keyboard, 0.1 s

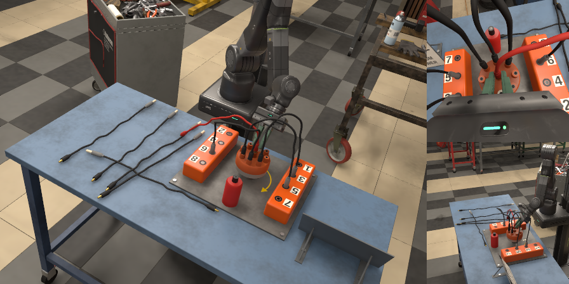R 281 872 1113, -34 77 -54, -83 2 55, 14. Base. Camera 1028, 9 62 78, 99 -14 0

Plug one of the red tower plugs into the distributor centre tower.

> f4 x14
